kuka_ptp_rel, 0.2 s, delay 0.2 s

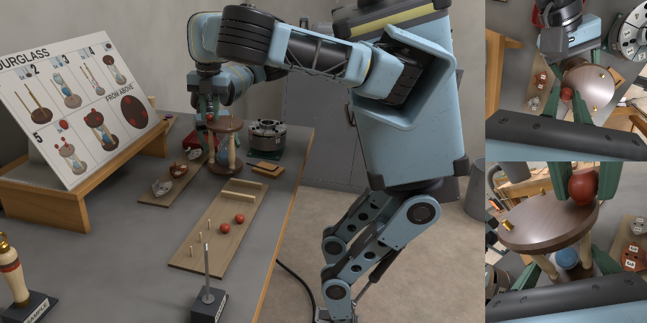R joints 89 8 -85 60 -46 70 -89, 457 105 71, -50 72 -48, 82 57 0, 88. L joints 129 30 -109 100 -75 78 159, 485 126 175, 1 0 -100, -100 -4 -1, 24. Torso joints 460. Base. Camera 198 1089 559, 17 -87 -47, -98 -20 1

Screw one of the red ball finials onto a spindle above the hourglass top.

R: GRIP(80.7)
L: PTP_REL {A1 -1.57, A2 0.38, A3 2.12, A4 0.14, A5 -1.59, A6 1.55, A7 -22.19}
L: GRIP(13.6)
